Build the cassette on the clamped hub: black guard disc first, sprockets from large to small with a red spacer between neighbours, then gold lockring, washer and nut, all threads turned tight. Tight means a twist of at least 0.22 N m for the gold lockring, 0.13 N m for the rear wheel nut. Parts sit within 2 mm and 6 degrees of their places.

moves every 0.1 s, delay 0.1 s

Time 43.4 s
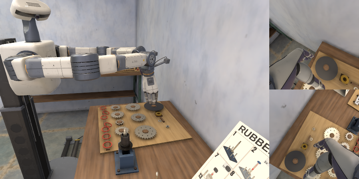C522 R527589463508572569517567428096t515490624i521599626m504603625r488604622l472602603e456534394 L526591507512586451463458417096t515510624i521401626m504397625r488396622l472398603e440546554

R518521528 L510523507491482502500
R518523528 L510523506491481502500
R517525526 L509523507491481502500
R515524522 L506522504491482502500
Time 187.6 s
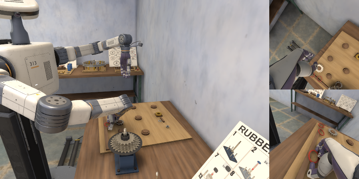C522 R462630439471596493476500597025t516519606i516574608m506544574r490540566l478539559e435564360 L487573512497574433497432426031t524443617i521397625m504397625r488396622l472398603e423539574

R500499500t501503500m500500497r500500497
R500497500m500500497r500500497l501501498
R500494500i500497499m500500497r500500497l500501498e501492498
R500490500t500503499m500500497
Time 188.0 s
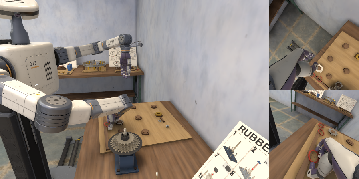C522 R462630439471596493476500597024t517520607i516573608m506544570r490540562l479539556e435564360 L487573512497574433497432426031t524443617i521397625m504397625r488396622l472398603e423539574

R500484500
R500485500t500504499i501496499r500501498l500500499
R500491500
Ri500497500m500500499
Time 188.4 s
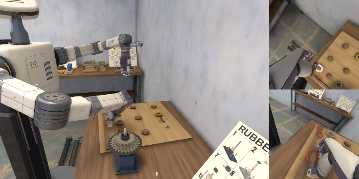C522 R462624439472596493476500597020t517522606i517570607m506544567r490541560l478540554e436560358 L487573512497574433497432426031t524443617i521397625m504397625r488396622l472398603e423539574

Rt500499501i499502501m500500506r500498504l501498504
hold
Rm500500506
Rm500500503r500500502l500500502
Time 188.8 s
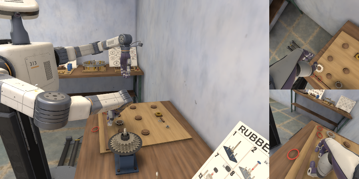C522 R463624439471596493476500597020t517523607i517571607m506543571r490539562l479539557e436560358 L487573512497574433497432426031t524443617i521397625m504397625r488396622l472398603e423539574

R498500499500500498500t499494500i499506500r500500502
R492501496502500493500
R483501493503500488500r500501501l500501501
R474502489504501485500r500501501
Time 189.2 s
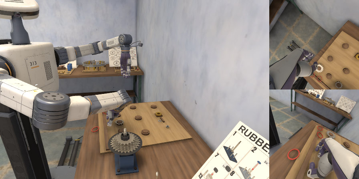C522 R462624439475597494476500597027t516518607i516576608m506543574r490539565l479538559e435559356 L488573512497574432497432426031t524443617i521397625m504397625r488396622l472398603e423539574

R468503487504501484500r500501501
R466504486504501484500e480490463
R469502488504500486500e482488469
R476501491
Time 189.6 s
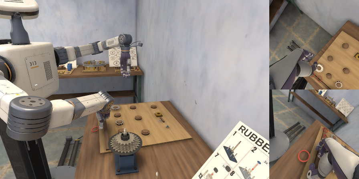C522 R451626435497600498477501597029t516516607i516578608m506543574r490540566l478539559e428556341 L487573512497574432497432426031t524443617i521397625m504397625r488396622l472398603e423539574

R484501494
R492502497500500500500
hold
hold
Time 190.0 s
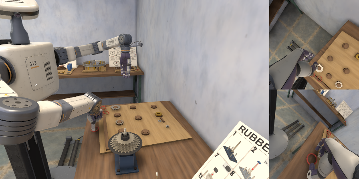C522 R444626432504600500477501597029t516516607i516578608m506543574r490540566l478539559e424554336 L487573512497574432497432426031t524443617i521397625m504397625r488396622l472398603e423539574

hold
R502506501
R503512501
R504515501
R504513501
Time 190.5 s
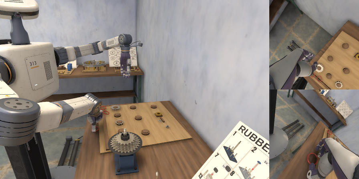C522 R444628432504600500477500597029t516516607i516578608m506543574r490540566l478539559e424556336 L487573512497574433497432426031t524443617i521397625m504397625r488396622l472398603e423539574

R503510500
R502506500
R501503500
hold
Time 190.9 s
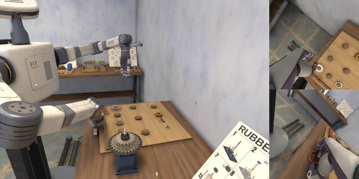C522 R445633432504600500477501597029t516516607i516578608m506543574r490540566l478539559e424559337 L487573512497574433497432426031t524443617i521397625m504397625r488396622l472398603e423539574

hold
hold
Rt501505500i501495500
hold
Ri501495500
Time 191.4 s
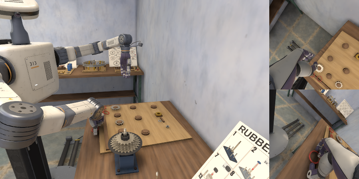C522 R446633433504600500477501597026t516518607i516575608m506543574r490540566l478539559e424559337 L487573512497574433497432426031t524443617i521397625m504397625r488396622l472398603e423539574

Rt500499500i500499500
Rt500501499i500498499m500500498r500500498l501500499
Rm500500497r500500497l501500497
R500500500501500501500t500503499i500497499m500500497
R500499500m500500497r500500497
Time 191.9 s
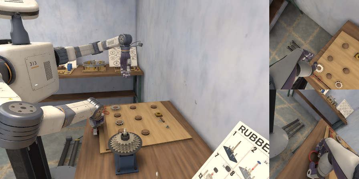C522 R446633433504600500477500597023t517520606i517573607m506543572r490540564l479539558e424559337 L487573512497574433497432426031t524443617i521397625m504397625r488396622l472398603e423539574

R500497500500500500500m500500497r500500497l500500498
R500494500t500503500m500500497l500500498
R500490500i500497500m500500497r500501498
R500484500m500501498l500501498
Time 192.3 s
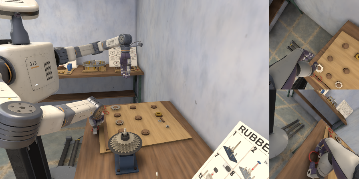C522 R445631432503600501477500597023t516520606i517573607m506543568r490540561l479539555e424558337 L487573512497574433497432426031t524443617i521397625m504397625r488396622l472398603e423539574

R500485500
R500491500t500504499i500496499r499501499
hold
hold
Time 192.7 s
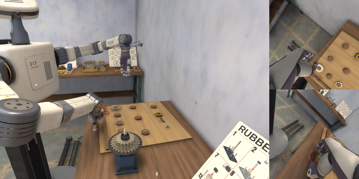C522 R445626433504600501477500597023t516520607i516572608m506544567r490541559l479540554e424556336 L487573512497574433497432426031t524443617i521397625m504397625r488396622l472398603e423539574

hold
R506493494501506502500
R511486487502511504500e492490488
R517478479502515504500
R520474475502515504500
